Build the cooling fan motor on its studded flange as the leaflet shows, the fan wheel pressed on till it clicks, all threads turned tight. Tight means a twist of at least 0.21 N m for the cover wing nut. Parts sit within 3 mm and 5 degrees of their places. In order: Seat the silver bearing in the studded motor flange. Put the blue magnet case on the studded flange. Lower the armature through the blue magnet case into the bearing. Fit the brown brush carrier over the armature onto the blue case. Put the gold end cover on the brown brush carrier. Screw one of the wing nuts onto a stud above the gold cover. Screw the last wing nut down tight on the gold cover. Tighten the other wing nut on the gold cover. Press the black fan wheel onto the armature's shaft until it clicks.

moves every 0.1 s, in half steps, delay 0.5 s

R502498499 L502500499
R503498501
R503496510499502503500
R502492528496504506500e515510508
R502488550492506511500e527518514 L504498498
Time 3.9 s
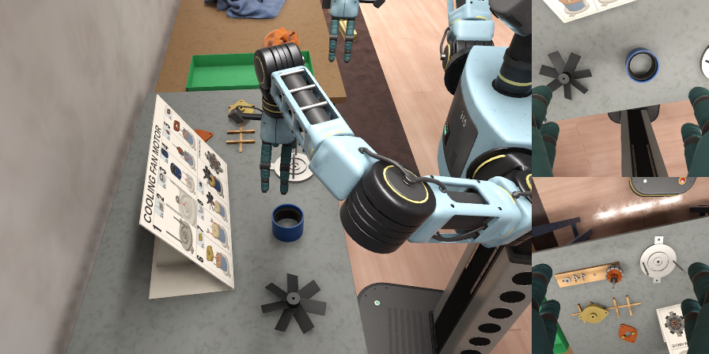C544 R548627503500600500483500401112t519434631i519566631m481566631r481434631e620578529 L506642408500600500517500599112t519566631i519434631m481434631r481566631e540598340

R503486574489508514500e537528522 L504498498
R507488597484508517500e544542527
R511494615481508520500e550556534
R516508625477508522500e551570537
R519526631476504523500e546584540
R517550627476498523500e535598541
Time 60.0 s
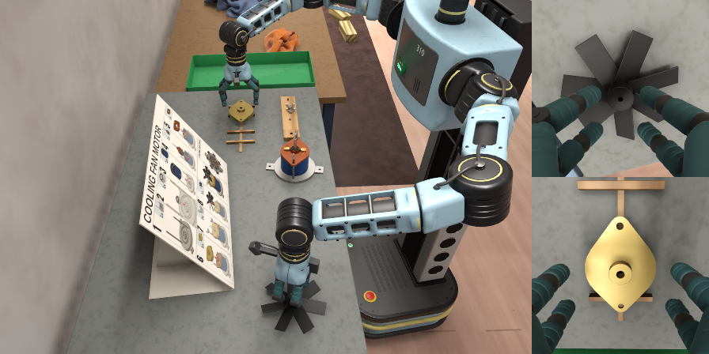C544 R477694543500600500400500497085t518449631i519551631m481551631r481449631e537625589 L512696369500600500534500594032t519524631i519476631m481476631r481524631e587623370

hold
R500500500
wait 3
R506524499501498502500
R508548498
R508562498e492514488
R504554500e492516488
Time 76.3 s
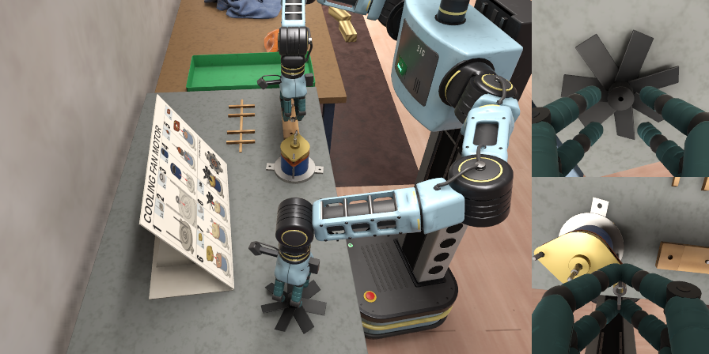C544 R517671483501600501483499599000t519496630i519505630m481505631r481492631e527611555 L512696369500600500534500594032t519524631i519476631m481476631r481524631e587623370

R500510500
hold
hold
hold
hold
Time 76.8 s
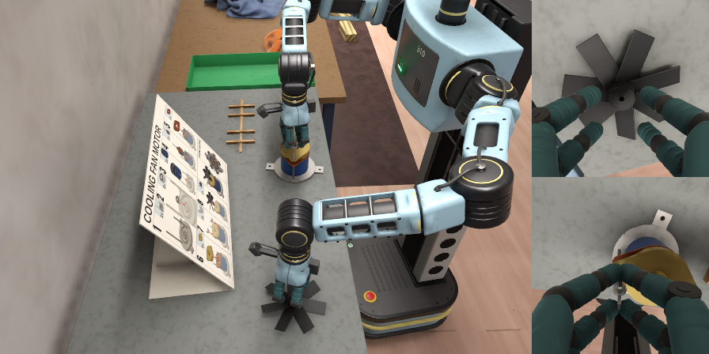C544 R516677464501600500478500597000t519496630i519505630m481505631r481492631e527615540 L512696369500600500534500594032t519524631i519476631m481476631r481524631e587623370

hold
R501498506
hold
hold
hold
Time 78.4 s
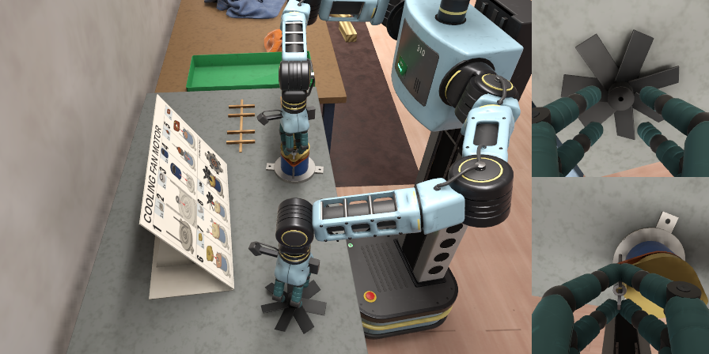C544 R516681464500600500478500597000t519496630i519505630m481505631r481492631e526616540 L512696369500600500534500594032t519524631i519476631m481476631r481524631e587622370

R502514504501524502500
R502508504499548503500
R503502505498580501500
R502500504498606501500
R504500503500622500500r500515493
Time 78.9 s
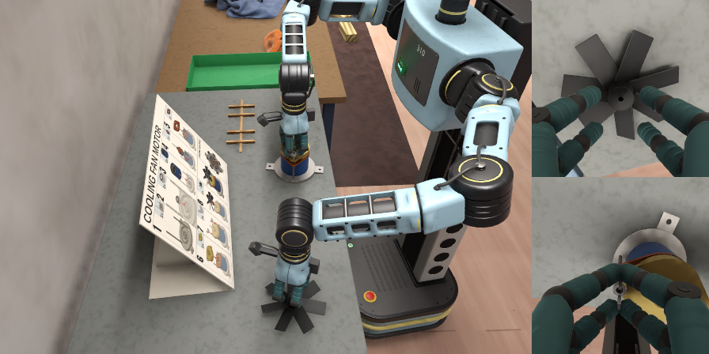C544 R516683464500600500478500598000t519496630i519505630m481505631r481492631e526616540 L512696369500600500534500594032t519524631i519476631m481476631r481524631e587622370

R504500503500628500500
R504500503500630500500
R504500503500630500500
R504500503500630500500
R504500500500630500500
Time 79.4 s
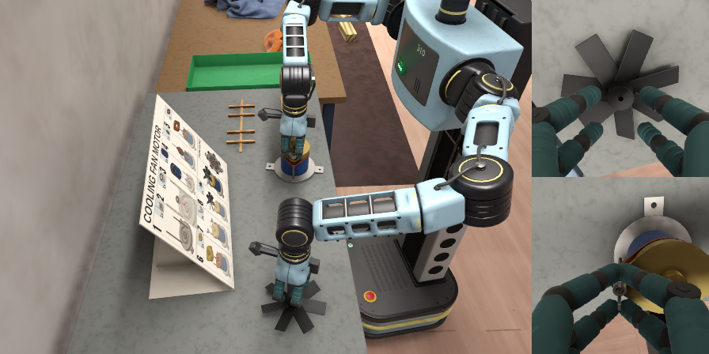C544 R516684465499600500534500594000t519495630i519504630m481506631r481492631e526616540 L513696369500600500534500594032t519524631i519476631m481476631r481524631e587622370

R504500500500630500500e505484491
R503500501500624500500i500487493
R503500501500588500500
R503500501500548500500
hold
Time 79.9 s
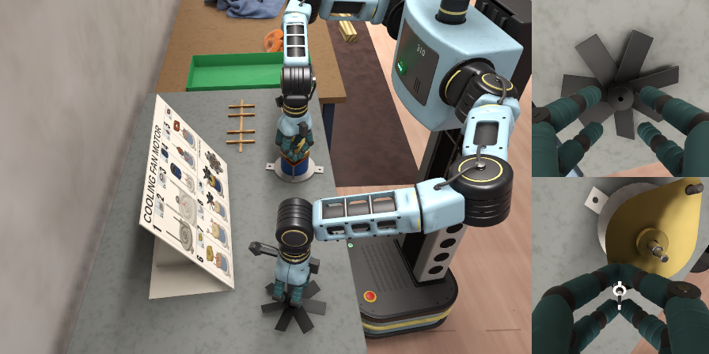C544 R517684465499600501596501528000t519495630i519504630m481506631r481492631e527614539 L513696369500600500534500594032t519524631i519476631m481476631r481524631e587623370

R501500502
hold
hold
Rt500507496i500489494m500487493r500513494
Rt500500499i500497498m500495497r500505497
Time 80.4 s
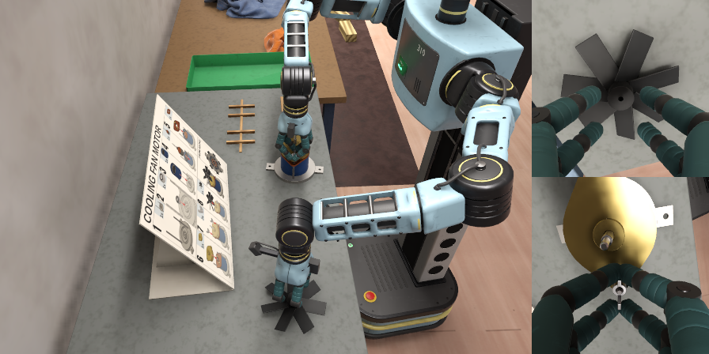C544 R517684465500600502596501471000t519495630i519504630m481506631r481492631e527611538 L513696369500600500534500594032t519524631i519476631m481476631r481524631e587622370

Rt500492501i500507501m500506500r500496500
Rt499490501i500511501m500509500r500493500
Rt499490501i500512501m500510500r500493500
Ri500508501m500506501r500495501
Rt500498500i500503500
hold
R502490504
R501478502m500499500r500501500
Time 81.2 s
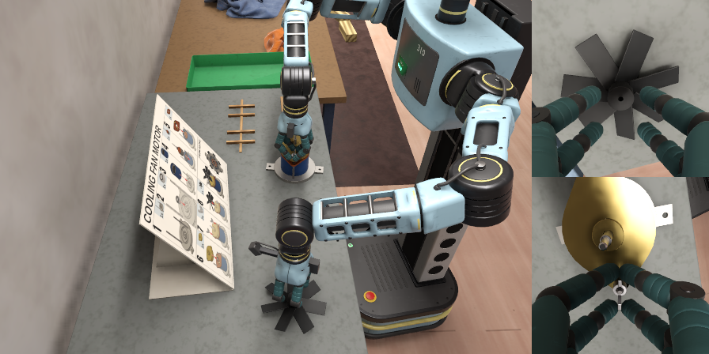C544 R517684465500600501596501471006t519488631i519511631m481511631r481488630e527612538 L512696369500600500534500594032t519524631i519476631m481476631r481524631e587622370

R502472499498478501500
R502476495497438499500
R503484492497400499500
R505492491499380498500
R508496494500372500500
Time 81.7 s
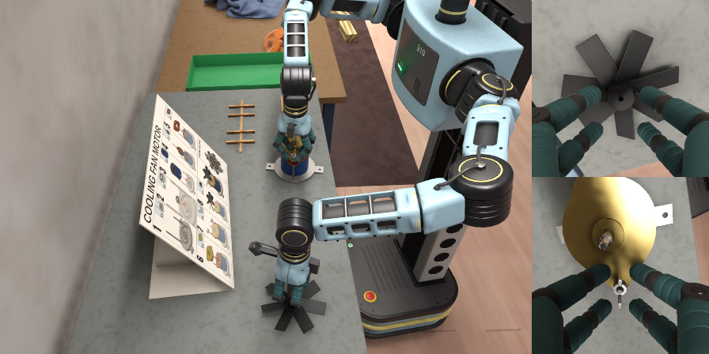C544 R517683465500600501596501471015t519484631i519515631m481516631r481484631e528611538 L512696369500600500534500594032t519524631i519476631m481476631r481524631e587622370

R512500497500370500500
R514500502498370501500
R516498506500370500500
R516500510500370500500
R515498513500370500500
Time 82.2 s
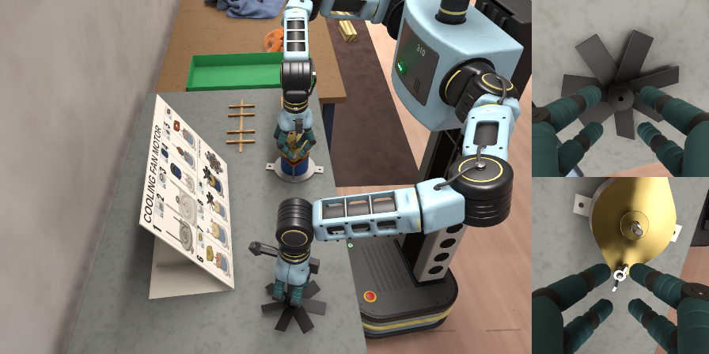C544 R517680463500600501594500534015t519484631i519515631m481515631r481485631e527612538 L512696369500600500534500594032t519524631i519476631m481476631r481524631e587622370

R512498516500370500500
R510498520500368500500
R507508519500392500500
R504520513500432500500
R504526503500496500500
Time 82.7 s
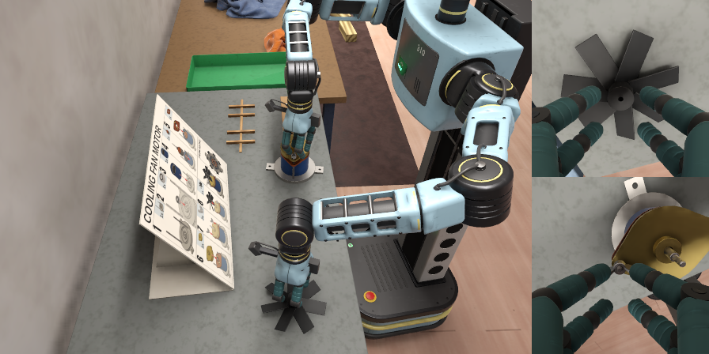C544 R520680463500600500527500596015t519484631i519515631m481515631r481485631e527615539 L512696369500600500534500594032t519524631i519476631m481476631r481524631e587622370

R505524491500562500500e502504486
R506516484500610500500e504498480
R501508479498636501500i500499500e505494473
R497502479498644501500t500501500
R493500481498646501500
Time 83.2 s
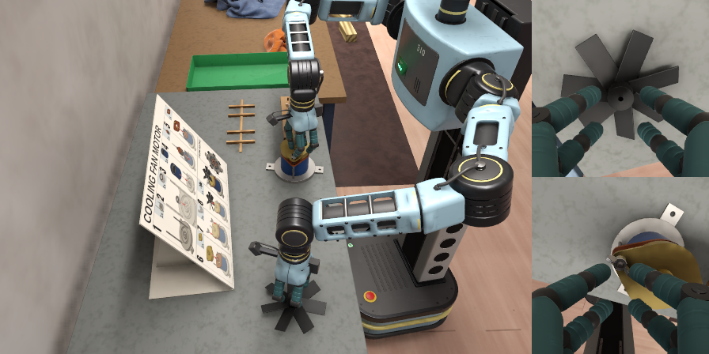C544 R521682466500600500464499593015t519484631i519515631m481515631r481485631e526617542 L512696369500600500534500594032t519524631i519476631m481476631r481524631e587622370

R490500483500646500500i500498500
R484500485500648500500
R481500489500648500500
R480498494498648501500
R478500500498646501500i500498500
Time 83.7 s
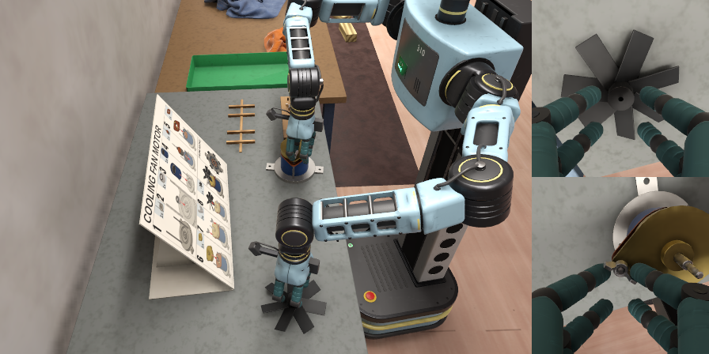C544 R521684462500600500551500586015t518485631i519516631m481515631r481485631e527616537 L512696369500600500534500594032t519524631i519476631m481476631r481524631e587622370

R478500504500646500500
R478500509500646500500
R482498513500648500500i500498500e503482501
R485498519501648502500
R488498521501648502500
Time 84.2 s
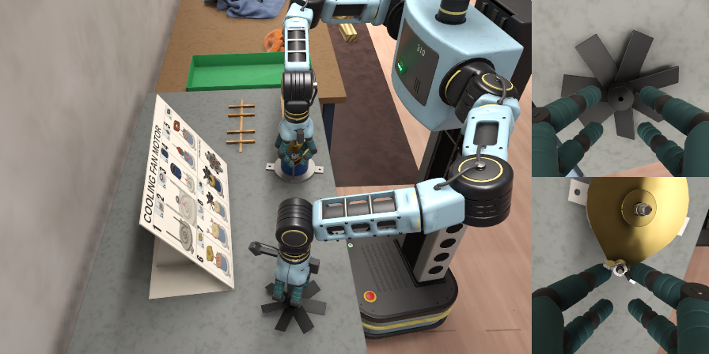C544 R517684459500600500600500496014t518485631i519515631m481515631r481485631e528615534 L512696369500600500534500594032t519524631i519476631m481476631r481524631e587622370

R493494517500596500500
R500484504500506500500
R507476492500422500500
R513474485500374500500i500499499
R519480484500358500500i500500499
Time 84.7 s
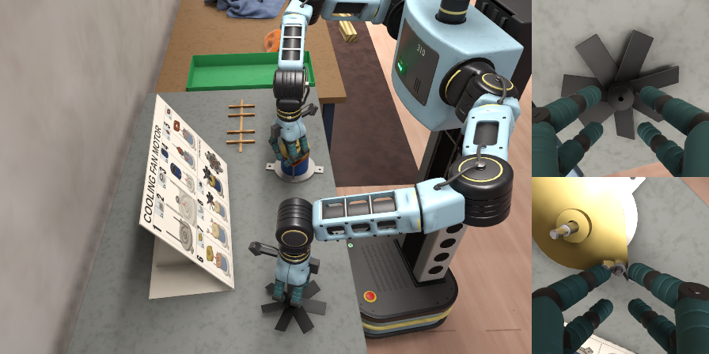C544 R513684462500600501545500411014t518485631i519515631m481515631r481485631e528611535 L512696369500600500534500594032t519524631i519476631m481476631r481524631e587622370

R523488489500354500500
R526494494500352500500i500501500
R526498499500352500500
R524498504500352500500
R524498508500354500500
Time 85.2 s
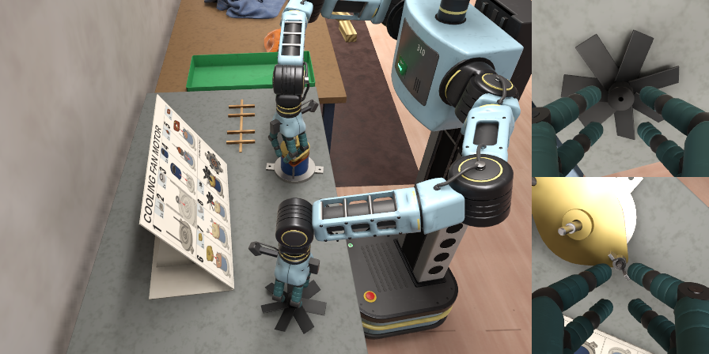C544 R514680460500600501576500435012t518485631i519514631m481515631r481485631e528611534 L512696369500600500534500594032t519524631i519476631m481476631r481524631e587622370

R522498514499354498500
R520500519499354498500
R517500521500354500500
R514500524500354500500
R508500525500354500500
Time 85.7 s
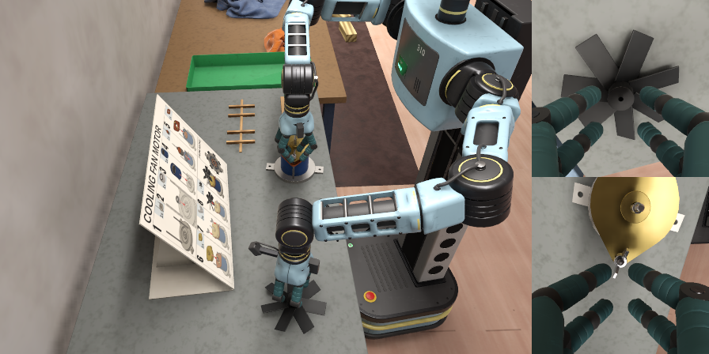C544 R519680460500600500593500536013t518485631i519514631m481515631r481485631e528614535 L512696369500600500534500594032t519524631i519476631m481476631r481524631e587622370

R504498527500352500500
R500506522500378500500
R499518516500424500500
R502526504500492500500
R503524492500560500500
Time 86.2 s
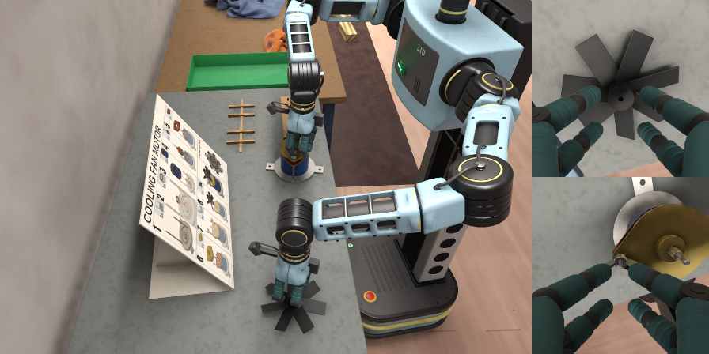C544 R522680463500600500515500599013t518485631i519515631m481515631r481485631e526616540 L512696369500600500534500594032t519524631i519476631m481476631r481524631e587622370

R503516483500610500500e504498476
R501508479500636500500
R499502479500644500500
R493500481500646500500
R490500483498646501500
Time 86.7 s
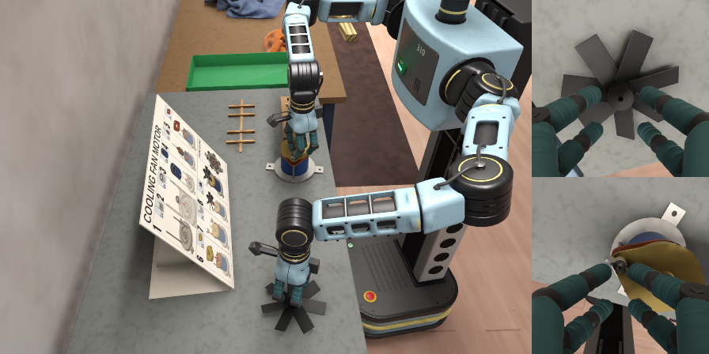C544 R521683465500600500474500597014t518485631i519515631m481515631r481485631e526618541 L512696369500600500534500594032t519524631i519476631m481476631r481524631e587622370

R484500485498648501500
R482500491500648500500
R480500494500648500500
R478500500500646500500
R478498504501646502500
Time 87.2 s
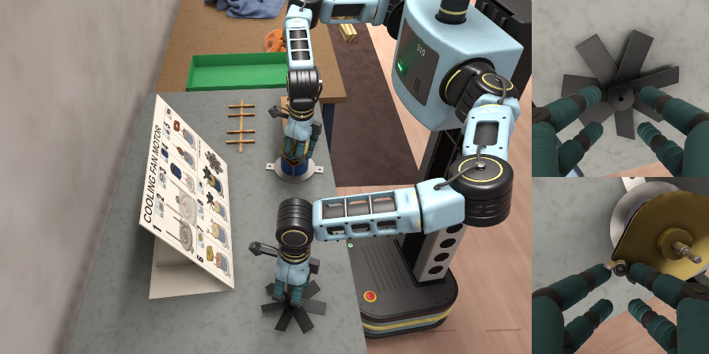C544 R520684461500600500568499573014t518485631i519516631m481515631r481485631e527617536 L512696369500600500534500594032t519524631i519476631m481476631r481524631e587622370

R480498510501646502500i500499500
R482500513501648502500
R484500517498648501500e501482506
R488498521498648501500
R492498520498622501500t501500500
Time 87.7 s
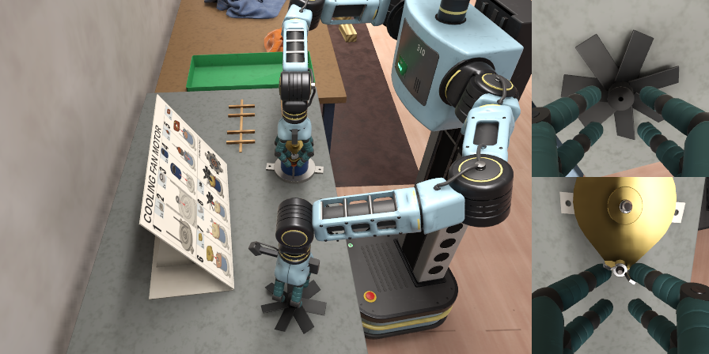C544 R516684460500600500597500476014t518485631i519516631m481515631r481485631e527616534 L513696369500600500534500594032t519524631i519476631m481476631r481524631e587622370

R496498515500576500500
hold
hold
hold
Rt500501500
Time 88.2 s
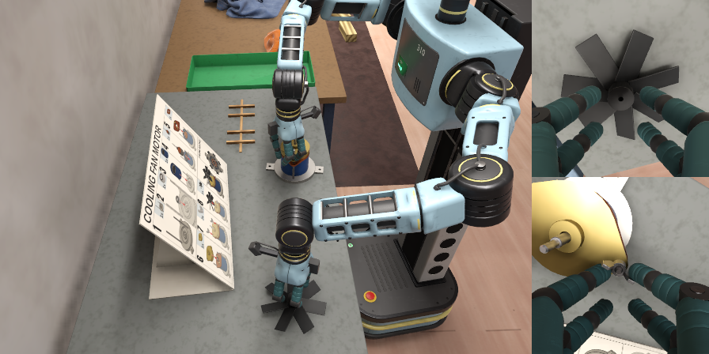C544 R512684463500600500528500404014t518485631i519515631m481515631r481485631e528612536 L513696369500600500534500594032t519524631i519476631m481476631r481524631e587622370

R503498501500492500500
R505490496500454500500t499501500
R508480489500408500500
R513474485500372500500
R517476485500358500500
R521482488500354500500
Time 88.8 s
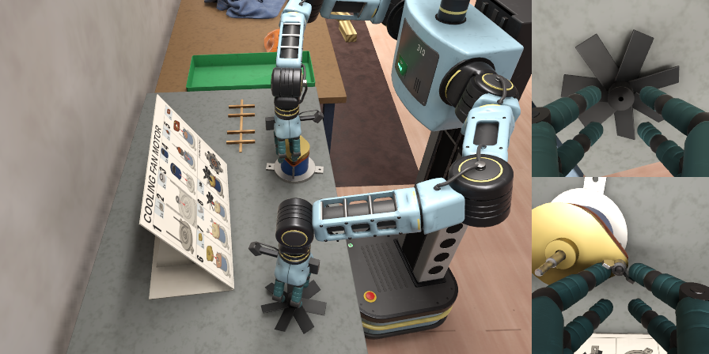C544 R512684463500600500514500401014t519485631i519515631m481515631r481485631e528612537 L513696369500600500534500594032t519524631i519476631m481476631r481524631e587622370

R523490493500354500500
R525496497500354500500
R527500500500354500500
R525500506500352500500
R523500511500352500500
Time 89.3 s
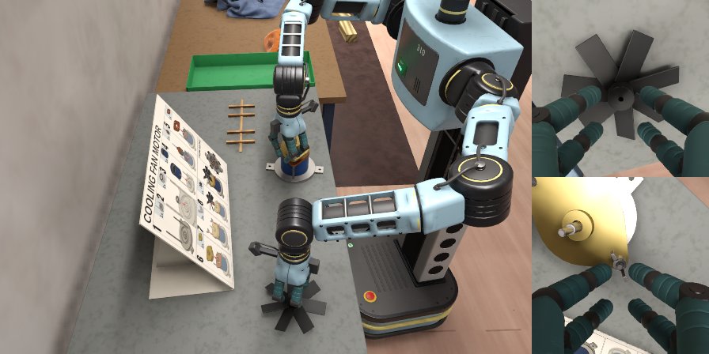C544 R514681461500600500576500435013t518485631i519515631m481515631r481485631e528613535 L512696369500600500534500594032t519524631i519476631m481476631r481524631e587622370

R521498516500352500500
R519498520500354500500
R516500523500354500500
R510500526500354500500
R506500526500352500500
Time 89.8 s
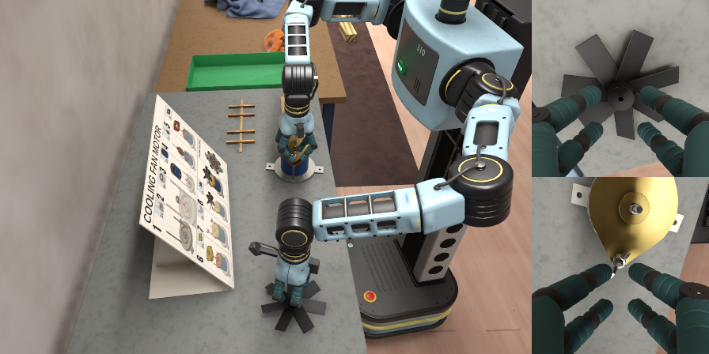C544 R519680460500600500593500536013t518485631i519515631m481515631r481485631e527615536 L512696369500600500534500594032t519524631i519476631m481476631r481524631e587622370

R501500524502360499500
R500512518502400499500
R500524509500454500500
R504526498500528500500
R505520487500588500500
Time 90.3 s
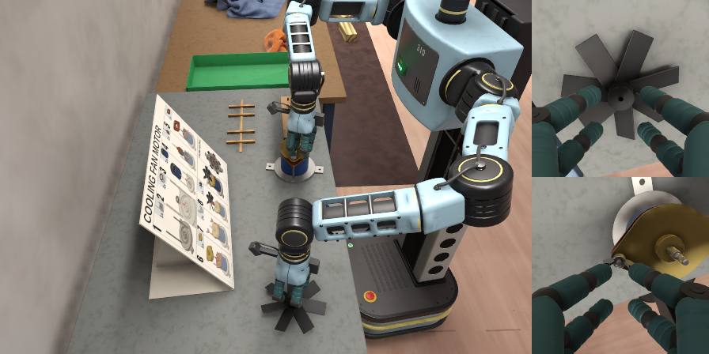C544 R522680464499600500514500599013t518485631i519515631m481515631r481485631e526617541 L512696369500600500534500594032t519524631i519476631m481476631r481524631e587622370

R502510481500626500500e505494478
R499504480498642501500
R495500480498646501500
R491500482498648501500t501499500
R486500485500648500500
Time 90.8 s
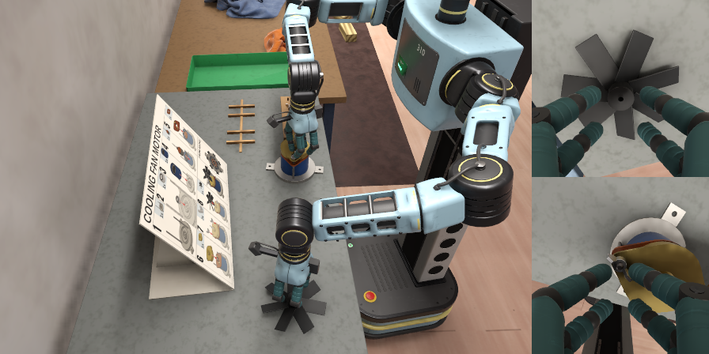C544 R522683466500600500473499596013t518485631i519515631m481515631r481485631e526619541 L512696369500600500534500594032t519524631i519476631m481476631r481524631e587622370

R483500488500648500500
R480500492500646500500
R479500497500646500500
R477500502500646500500
R478500509499648503500t500501500
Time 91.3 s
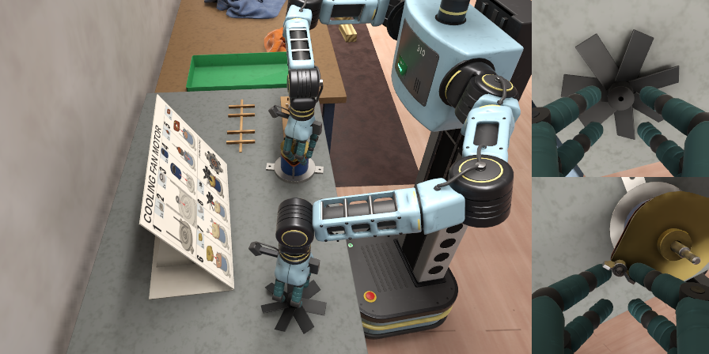C544 R521684461500600500568500573014t518485631i519515631m481515631r481485631e527618536 L513696369500600500534500594032t519524631i519476631m481476631r481524631e587623370

R479498512499648503500
R482498518498648501500
R486500522500646500500t500501499
R491498522500632500500
R498490510500552500500i500499499
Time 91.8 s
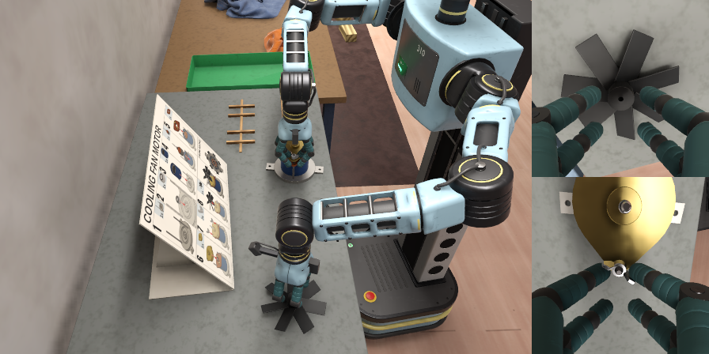C544 R516684460501600501597500476015t519484631i519515631m481515631r481485631e527617534 L512696369500600500534500594032t519524631i519476631m481476631r481524631e587623370

R505480496500462500500
R512474488500392500500
R517474485500364500500
R523482487500354500500
R524490491500354500500t500500501i500500501
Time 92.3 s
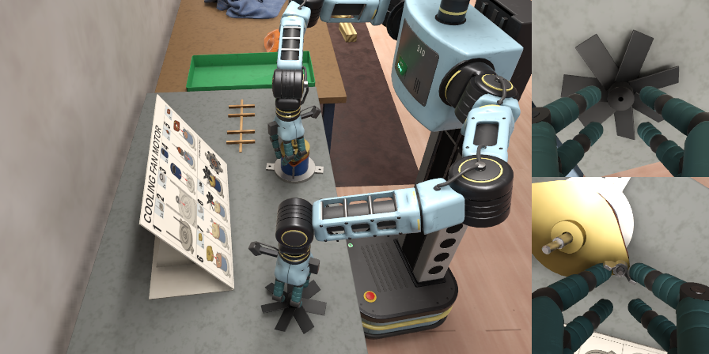C544 R512684463500600500531500405014t519485631i519516631m481515631r481485631e527614537 L512696369500600500534500594032t519524631i519476631m481476631r481524631e587623370

R525496497500352500500
R525498501500354500500
R523500507500354500500
R523500511500354500500
R521500516500352500500
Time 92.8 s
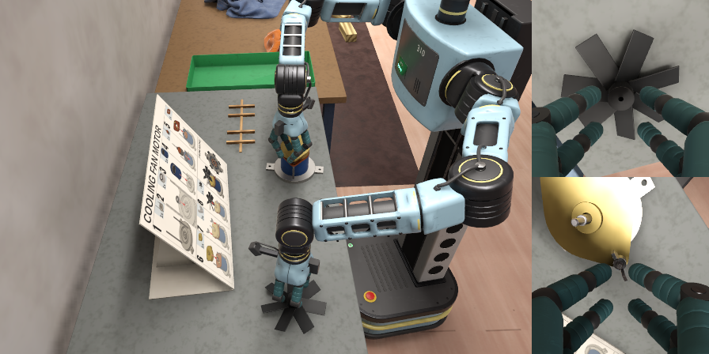C544 R515680460500600500588500453013t519485630i519515630m481515631r481485631e527615535 L512696369500600500534500594032t519524631i519476631m481476631r481524631e587623370

R520498519500352500500
R515498522500352500500
R509500524500354500500e496502520
R504500527500354500500
R500502527500362500500
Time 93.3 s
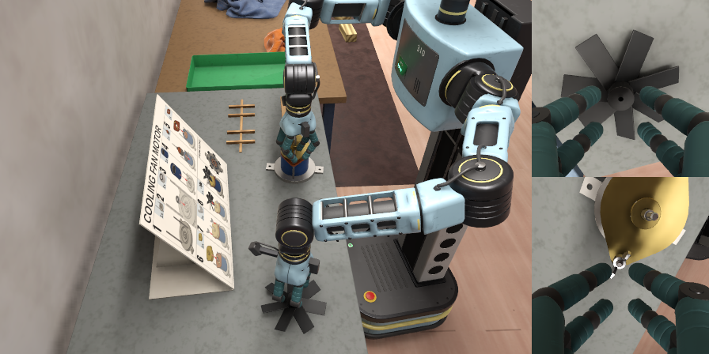C544 R520680460500600500584500554013t519485631i519515631m481515631r481485631e527617537 L512696369500600500534500594032t519524631i519476631m481476631r481524631e587623370

R500512518500400500500
R500524509500454500500
R503526496500528500500
R505520487500588500500
R504510480500626500500
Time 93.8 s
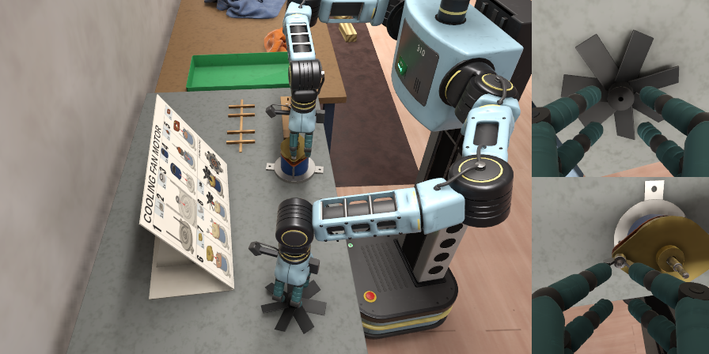C544 R522680465500600500493500600013t519485631i519515631m481515631r481485631e526618542 L512696369500600500534500594032t519524631i519476631m481476631r481524631e587622370

R501504479500642500500
R495502480500646500500t500500499i500500499
R491500482500646500500
R486500485500646500500
R483500488498648501500
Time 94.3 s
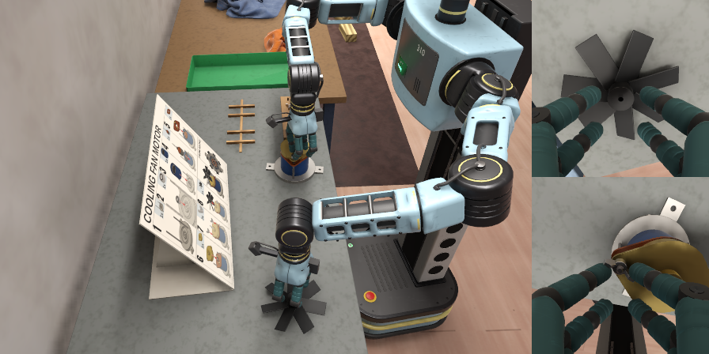C544 R522684465500600500491500600014t519485631i519515632m481515631r481485631e526620540 L512696369500600500534500594032t519524631i519476631m481476631r481524631e587622370

R481500493498648501500i500499500
R479498499498648501500e503488488
R478498504500646500500e503488492
R478498509500646500500t500501500i500499500
R479500512500648500500
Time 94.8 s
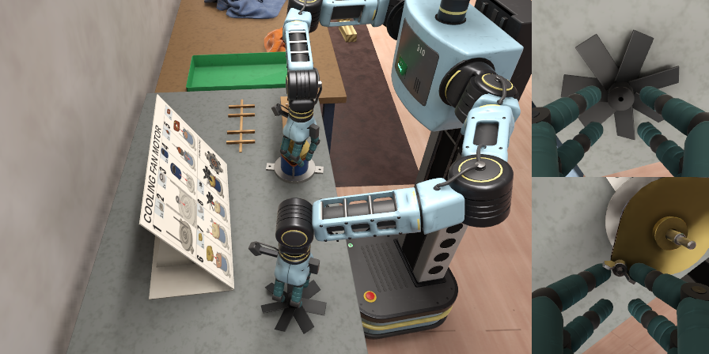C544 R520685460500600501582499557015t519485631i519516631m481515631r481485631e527619536 L512696369500600500534500594032t519524631i519476631m481476631r481524631e587622370

R482500518500648500500
R485498520500648500500
R491498522501640502500
R495500518501600502500t500501501i500498500
R499500512500554500500
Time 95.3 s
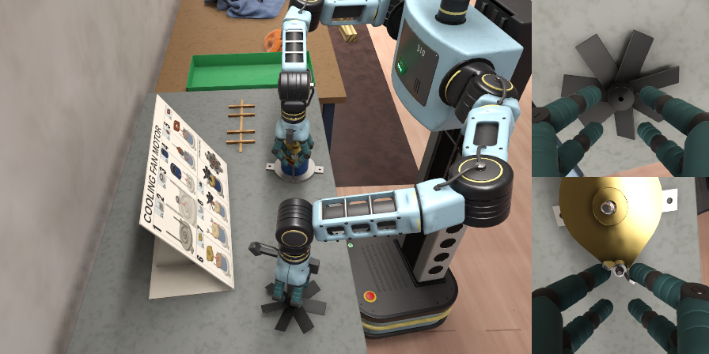C544 R515685460500600500590500456015t519484631i519516631m481515631r481485631e527617535 L512696369500600500534500594032t519524631i519476631m481476631r481524631e587622370

hold
hold
hold
Rt500500499
R504494498500474500500
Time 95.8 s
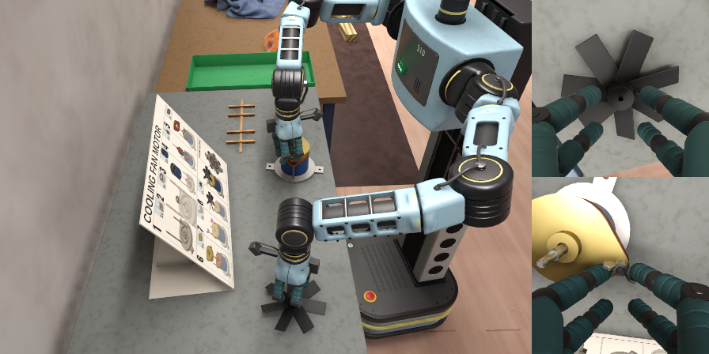C544 R512685463500600501518501402014t518485631i519516631m481515631r481485631e527615538 L512696369500600500534500594032t519524631i519476631m481476631r481524631e587622370

R506484490500430500500i500497499
R510476484500388500500
R515474484500364500500i500499500
R520478486498356501500i500501500
R522486490498354501500
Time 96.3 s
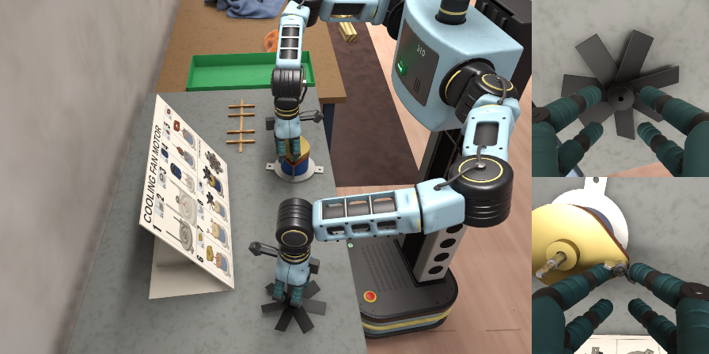C544 R512684464500600500516500401014t518485631i519516631m481515631r481485631e527615538 L512696369500600500534500594032t519524631i519476631m481476631r481524631e587623370

R523494493500352500500
R526498499500352500500i500501500
R526500503500352500500
R524498508500354500500
R522500514500354500500
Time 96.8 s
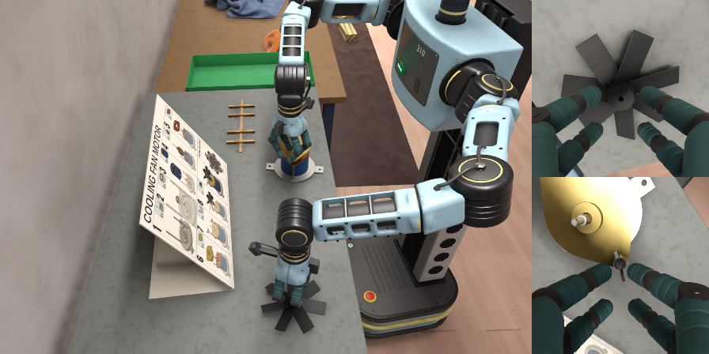C544 R515680460500600500588500453013t518485631i519514631m481515631r481485631e527616536 L512696369500600500534500594032t519524631i519476631m481476631r481524631e587622370

R520500519500354500500
R518500523500352500500
R514498524500352500500
R508498525500352500500
R501498526500354500500
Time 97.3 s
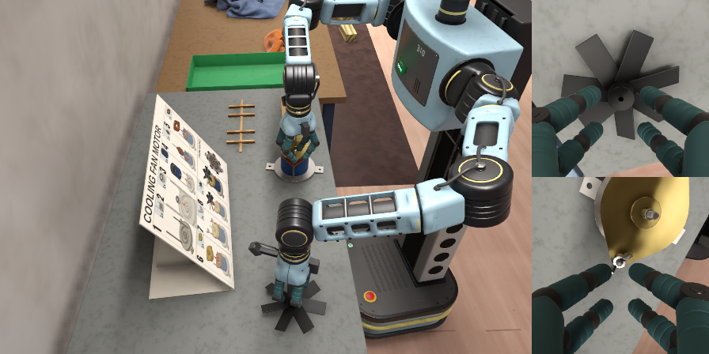C544 R519680460500600500584500554013t518485631i519515631m481515631r481485631e527617536 L512696369500600500534500594032t519524631i519476631m481476631r481524631e587622370

R500506522500380500500
R500520513500424500500
R502526504500490500500
R503524492500560500500
R504516485500610500500e503500479
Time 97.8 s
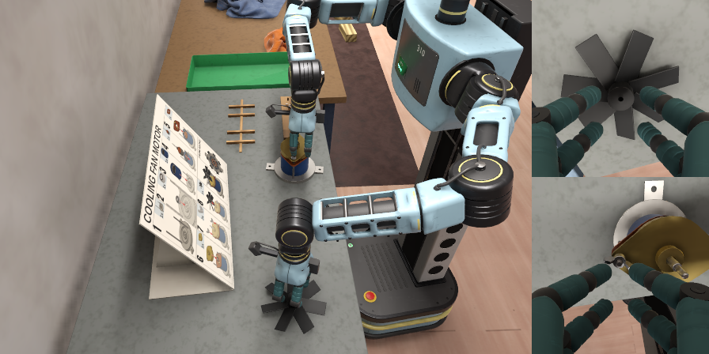C544 R522680465500600500493500600013t518485631i519515631m481515631r481485631e526619541 L512696369500600500534500594032t519524631i519476631m481476631r481524631e587623370

R501508479500636500500e505492473
R499502479500646500500e505494473
R492500479498648501500
R488500484498648501500
R485500487500646500500i500499500
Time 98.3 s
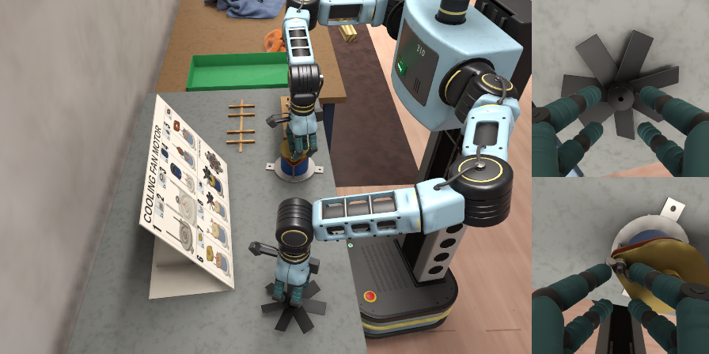C544 R522684465500600500491500600014t518485631i519515631m481515631r481485631e526621541 L512696369500600500534500594032t519524631i519476631m481476631r481524631e587622370

R482500491500646500500
R480498494500648500500
R478498500500648500500
R478500506498648501500i500499500
R478500510501646502500t501500500
